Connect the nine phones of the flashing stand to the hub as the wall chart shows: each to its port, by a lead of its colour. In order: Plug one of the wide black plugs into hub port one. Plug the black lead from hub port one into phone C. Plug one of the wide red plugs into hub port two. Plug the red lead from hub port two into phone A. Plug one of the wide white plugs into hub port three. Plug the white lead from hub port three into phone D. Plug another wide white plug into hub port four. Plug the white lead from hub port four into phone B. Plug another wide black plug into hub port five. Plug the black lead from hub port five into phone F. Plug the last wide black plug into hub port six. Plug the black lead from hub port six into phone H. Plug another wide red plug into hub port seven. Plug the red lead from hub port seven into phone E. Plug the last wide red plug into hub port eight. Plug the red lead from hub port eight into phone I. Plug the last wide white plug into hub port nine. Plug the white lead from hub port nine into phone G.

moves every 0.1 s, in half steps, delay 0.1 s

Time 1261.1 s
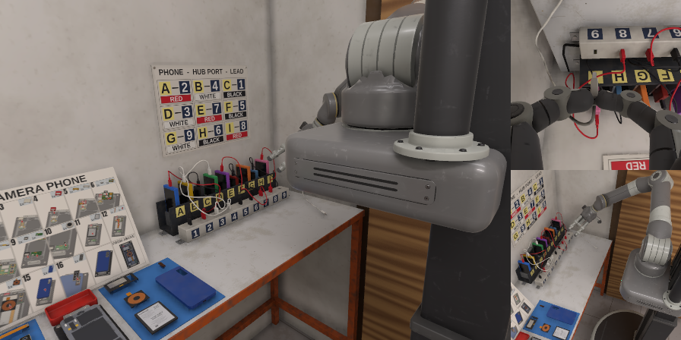C515 R535575551455580539428493431001t500485657i530626655m500510660r470626656e607460456

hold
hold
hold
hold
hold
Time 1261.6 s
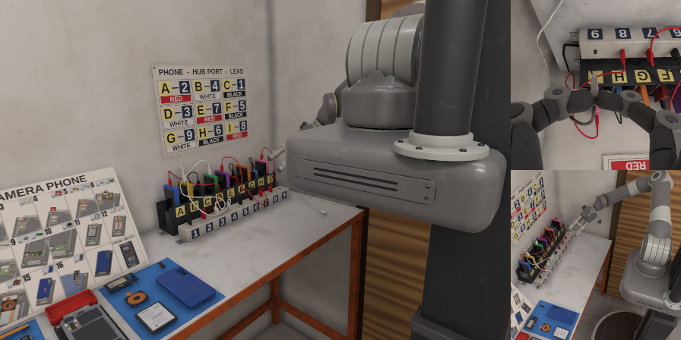C515 R535575551455580539428493431001t500485657i530626655m500510660r470626656e607460456

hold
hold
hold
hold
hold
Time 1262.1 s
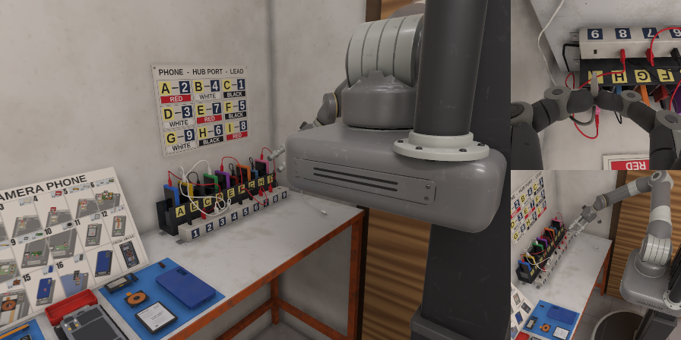C515 R535575551455580539428493431001t500485657i530626655m500510660r470626656e607460456

R496510502
R492522505
R488536509
R486548512
R485554514
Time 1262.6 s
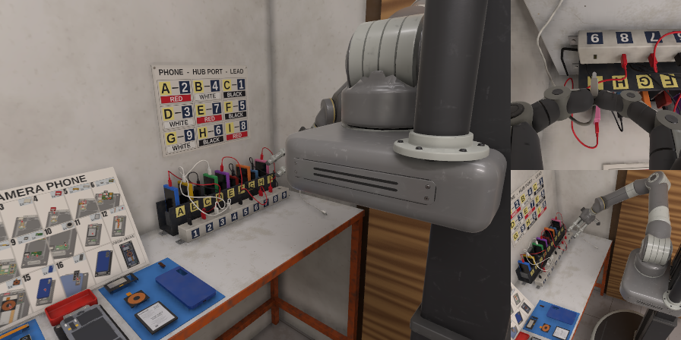C515 R533581552455580539428493431001t500485657i530626655m500510660r470626656e606464459

R484554516
R481548516
R480540518
R476530521501500498500
R476522521
